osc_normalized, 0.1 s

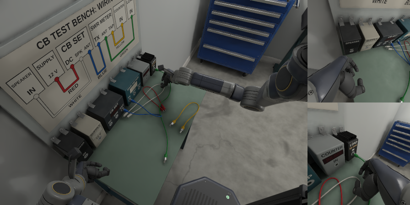R 551 -385 882, 43 16 -89, 34 -94 0, 8, tips 18 30 107, 18 64 108, 7 43 75, -10 40 66, -22 39 59. L 521 144 951, -42 -58 -70, -88 8 47, 11, tips 17 -28 106, 18 -66 108, 6 -43 74, -10 -40 66, -21 -39 60. Base. Camera 270 230 1602, 29 -53 -80, -88 -47 -1

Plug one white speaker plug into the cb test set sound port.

[0.023, -0.011, -0.039, 0.000, 0.000, 0.000, 0.82, 0.000, 0.000, 0.000, 0.000, 0.000, 0.000, 0.000, 0.000, 0.000, 0.000, 0.000, 0.000, 0.000, 0.000, 0.000, 0.000, 0.000, 0.000, 0.000, 0.000, 0.000, 0.76, 0.000, 0.000, 0.000, 0.000, 0.000, 0.000, 0.000, 0.000, 0.000, 0.000, 0.000, 0.000, 0.000, 0.000, 0.000, 0.000, 0.000, 0.000]
